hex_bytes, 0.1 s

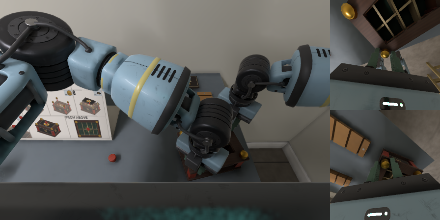R 213 448 316, 0 100 0, 75 0 -67, 31. L 84 448 172, -1 100 0, 80 1 -60, 32. Base. Head 0 50. Camera 542, 0 76 64, 100 0 0

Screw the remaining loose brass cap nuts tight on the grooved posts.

800800800800800534B8A7FE8017FA7FA809533B61800800800800800
